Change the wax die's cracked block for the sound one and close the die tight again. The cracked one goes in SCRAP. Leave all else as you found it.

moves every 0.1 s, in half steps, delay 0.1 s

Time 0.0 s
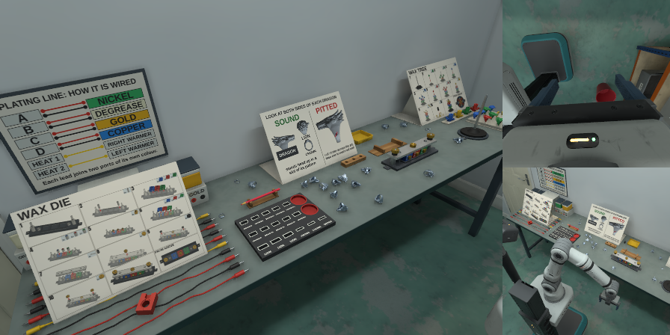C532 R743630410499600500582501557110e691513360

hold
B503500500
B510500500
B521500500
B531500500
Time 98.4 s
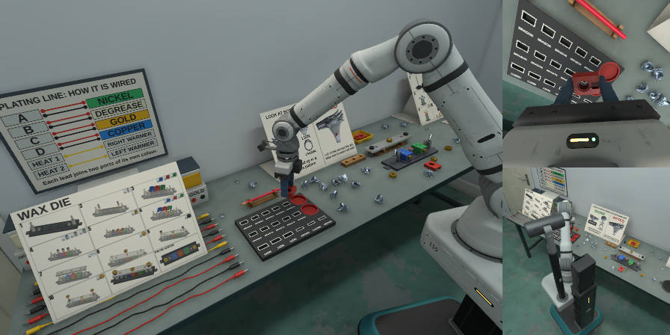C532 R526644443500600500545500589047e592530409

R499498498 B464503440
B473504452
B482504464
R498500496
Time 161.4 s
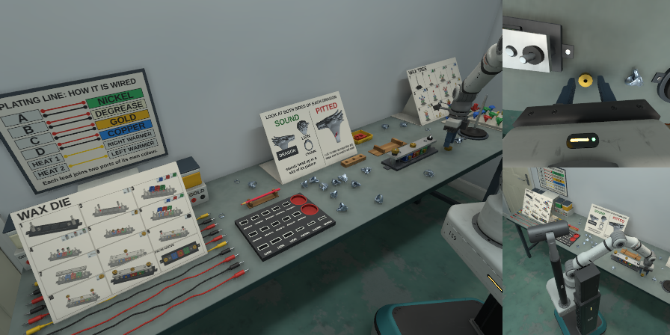C532 R708662526500600500576500565042e685545457

hold
hold
R502504495
R503512492
R503520494500502500500
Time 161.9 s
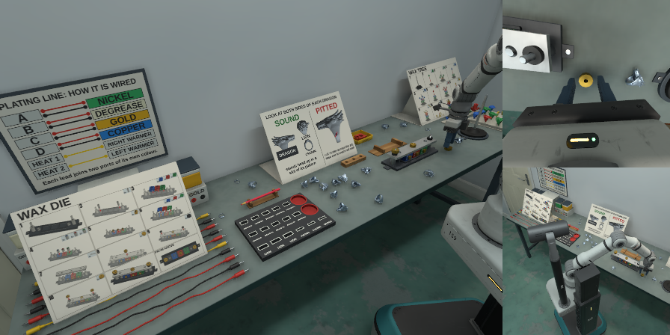C532 R708663526500600500576500565042e685545457

R501524497
R500520500
R500510500
R500502500
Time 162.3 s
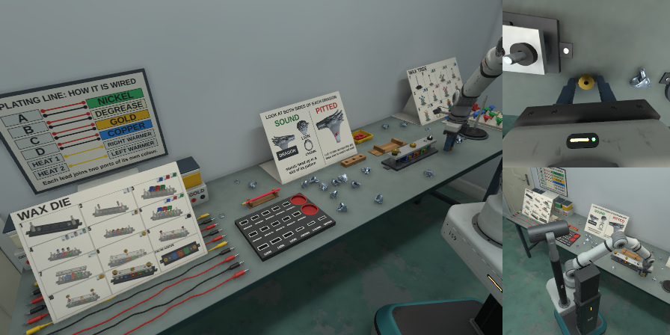C532 R708667525500600500577500564042e686547458

hold
R500500500500500500476
hold
hold
hold
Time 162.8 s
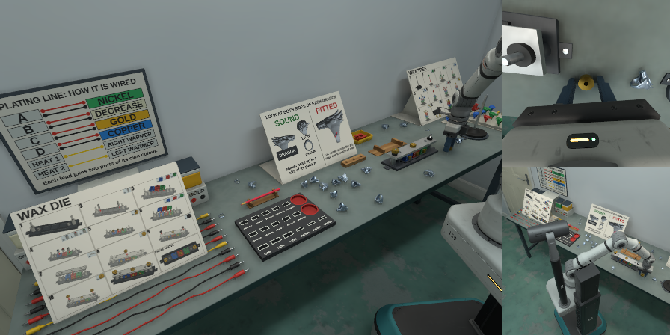C532 R708667525500600500577500564036e686547458

hold
hold
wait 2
R500492500
R497482499499496498500
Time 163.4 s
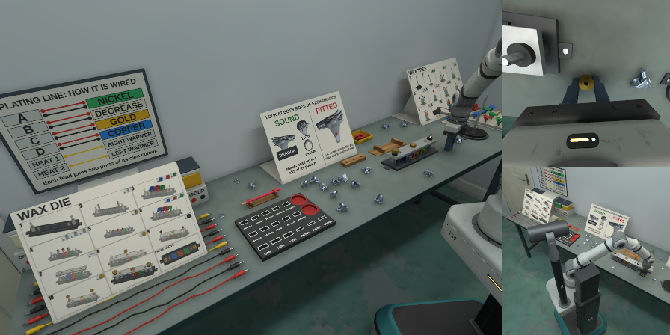C532 R708667525500600500577500564027e686547458

R488460502499472498500
R477444503500442500500
R469440505500416500500
R463448503500402500500
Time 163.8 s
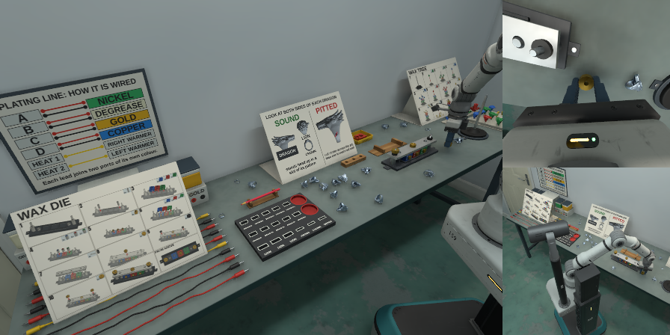C532 R705658525500600500556500583027e682541455

R460454505497398499500
R460458505498398501500
R461458507500396500500
R463462506500396500500
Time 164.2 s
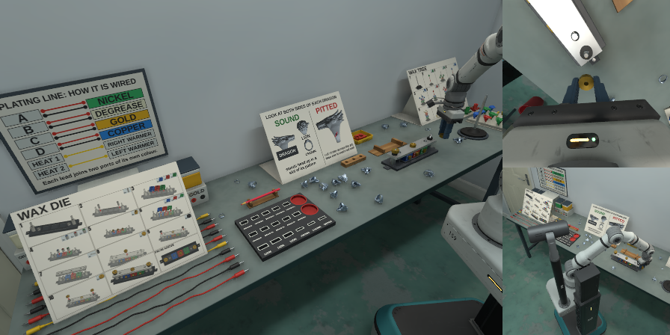C532 R697649526500600500488500599027e677537452

R460466505500396500500
R462474504500400500500
R466488504500408500500
R471502504500424500500
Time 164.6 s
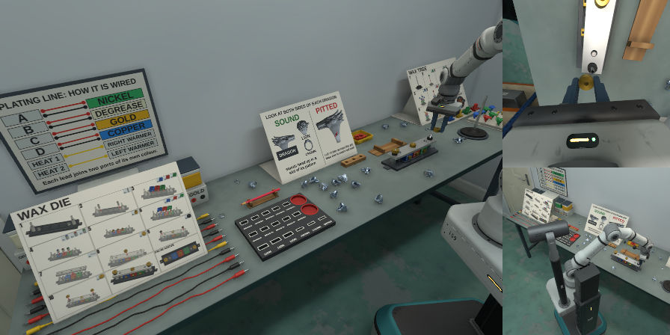C532 R689643527500600500425500566027e673534450

R483512502500454500500
R494512501
hold
R501500502500500500500
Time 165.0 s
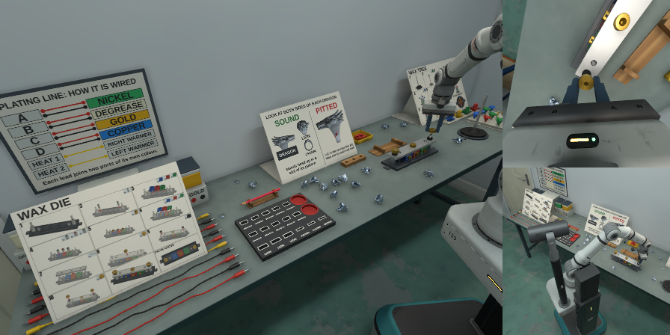C532 R686645528500600500410500543027e672535451

hold
hold
R500500500
R500502500
R500506500
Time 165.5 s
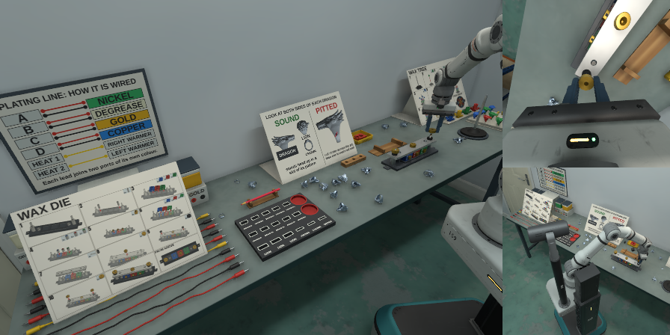C532 R686645528500600500410500543027e672535451

R500508500
R500510500
R500510500
R500512500
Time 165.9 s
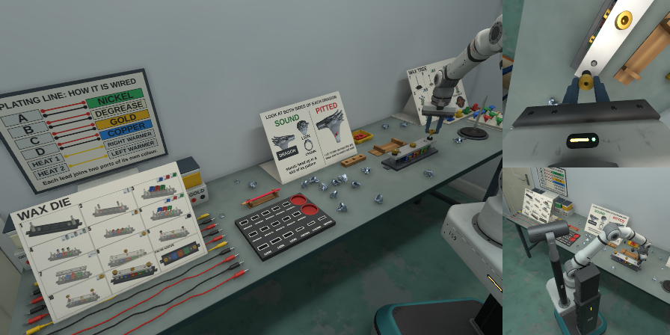C532 R686647528500600500410500543027e673536452

R500512500
R500512500
R500510500
R500510500
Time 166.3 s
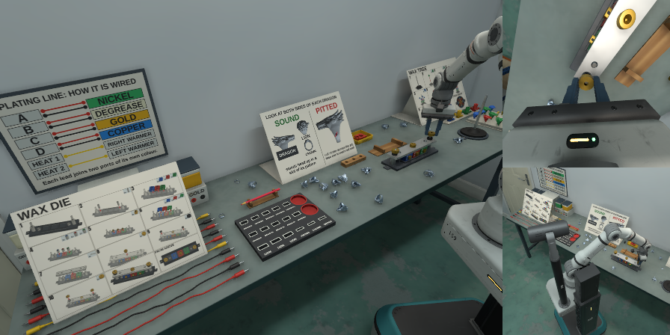C532 R686649528500600500410500543027e673537453

R500506500
hold
hold
R500504500500546500500
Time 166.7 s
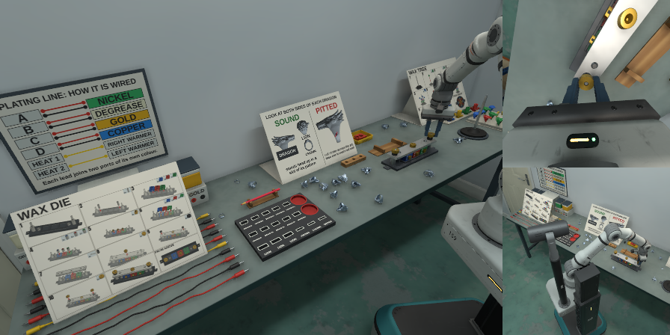C532 R686650528500600500410500543027e673537453

R500504500500592500500
R500504500500614500500
R500504500500616500500
R500504500500618500500
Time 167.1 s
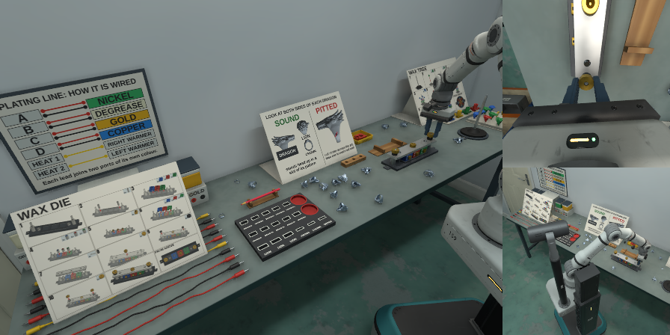C532 R686650528500600500459500591027e673537453

R500504500501618502500
R500504500501616502500
R500504500500616500500
R500502500500618500500
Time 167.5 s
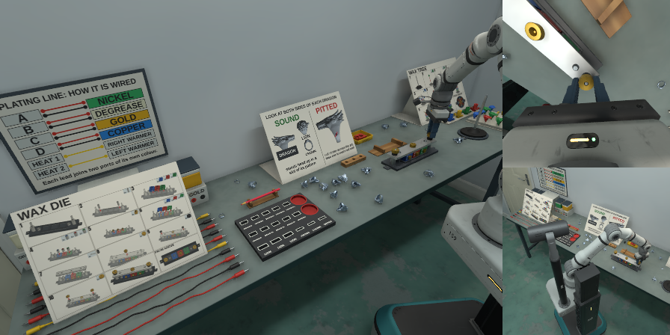C532 R686650528500600500539500592027e673537453

R500502500503618501500
R500502500503618501500
R500502500500618500500
R500502500500618500500
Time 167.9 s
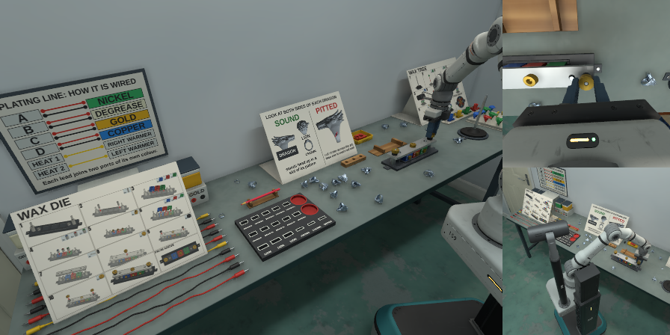C532 R686650528500600500594500534027e673537453

R500502500500616500500
R500502500500616500500
R500502500503616501500
R500502500503618501500
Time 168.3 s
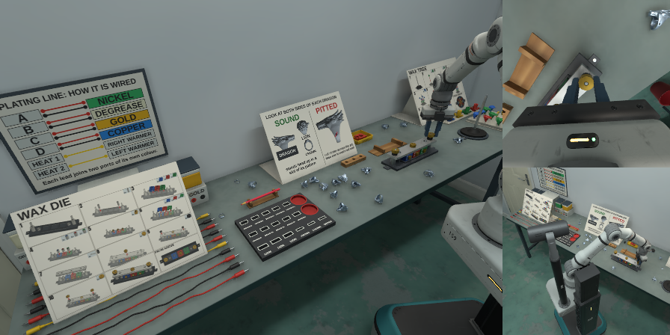C532 R686650528500600500589500454027e673537453

R500502500500618500500
R500502500501616502500
R500500500501616502500
R500500500501616502500
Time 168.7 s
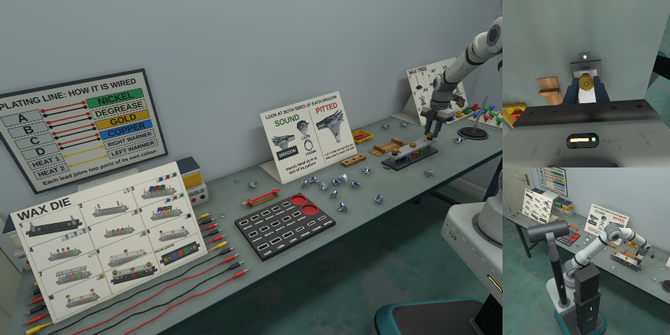C532 R686650528500600500526500404027e673537453

R500500500501616502500
R500500500501616502500
R500500500503616501500
R500500500502616499500
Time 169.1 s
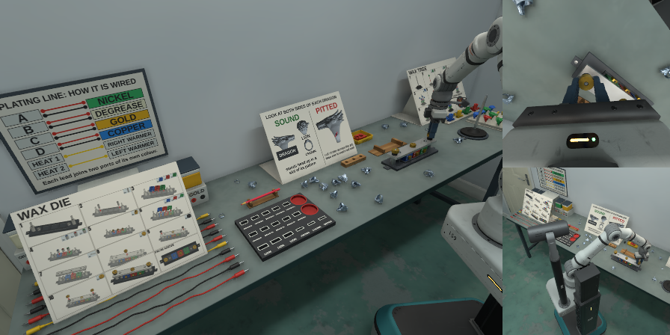C532 R686650528500600500447500415027e673537453

R500500500502616499500
R500500500502616499500
R500500500502608499510
R500500500502570499508
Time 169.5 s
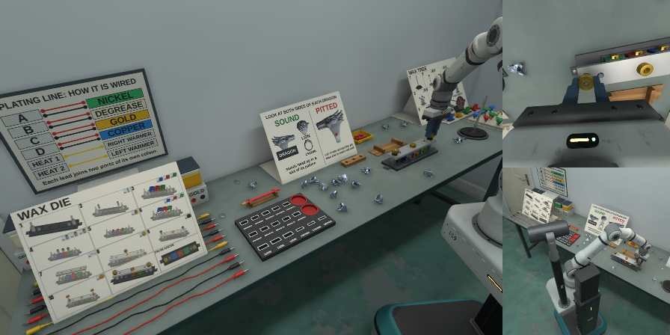C532 R686650528500600499402500479030e673537453

R500500500502528499500
hold
R500498500500492500500
R500498500500452500500
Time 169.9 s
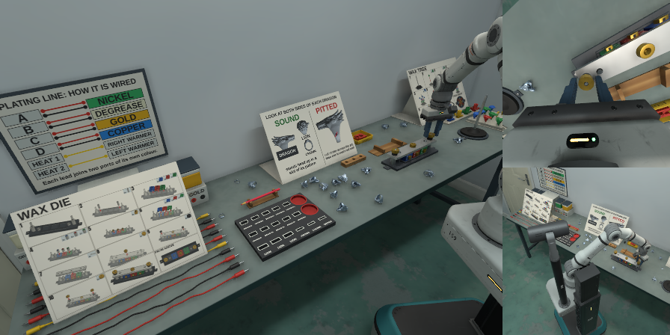C532 R686650528500600500401500490035e673537453

R500500500500408500500
R500500500500384500500
R500500500499380498500
R500500500499380498500
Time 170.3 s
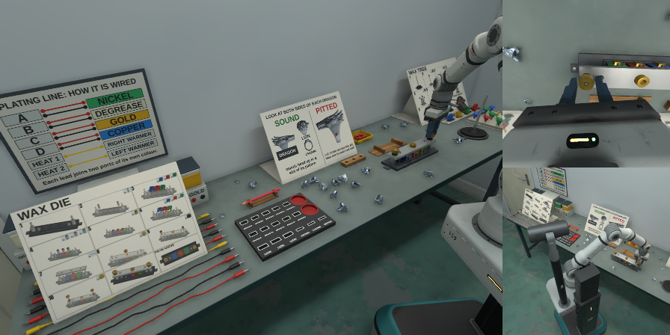C532 R687650528500600500433500426035e673537453

R499500498498380501500
R500500500498380501500
R500500500500380500500
R500500500500378500500
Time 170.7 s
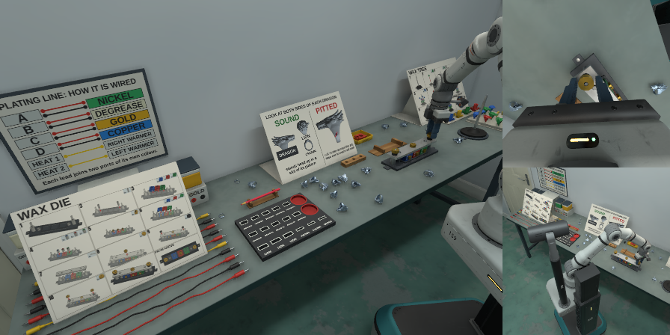C532 R686650528500600500511500401035e673537453

R500500500499378498500
R500500500499380498500
R498500501500380500500
R500498500500380500500
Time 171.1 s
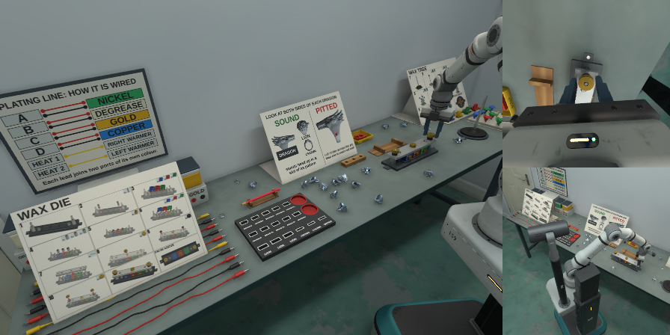C532 R686650528500600500583500443035e673537453

R500498500500378500500
R500500500499378498500
R500500500499380498500
R500500500499380498500
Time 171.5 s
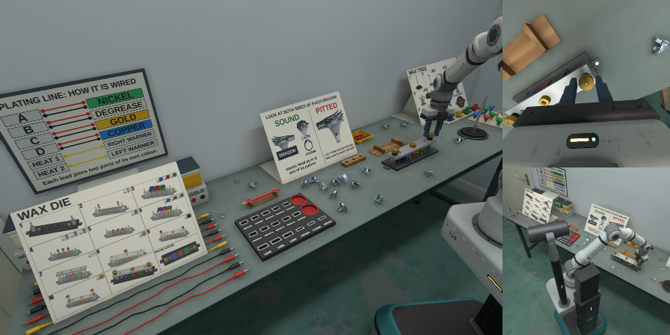C532 R686650528500600500597500526035e673537453

R500500500500380500500
R500500500500378500500
R500500500500378500500
R500500500499380498500
